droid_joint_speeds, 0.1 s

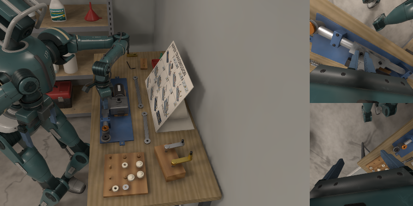R joints 114 63 -80 119 -64 111 -118, 339 -261 257, 0 0 -100, 0 100 0, 110. L joints 86 40 -85 124 89 -94 130, 352 119 81, 0 0 -100, -72 69 0, 17. Torso joints 369. Base. Camera 897 -712 928, -25 72 -65, 93 36 4

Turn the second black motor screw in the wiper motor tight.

[0.00, 0.00, 0.00, 0.00, 0.00, 0.00, 0.00, 0.00, -0.04, -0.01, 0.04, 0.00, -0.01, -0.04, 1.62, 0.85, 0.000, 0.000, 0.000, 0.00]
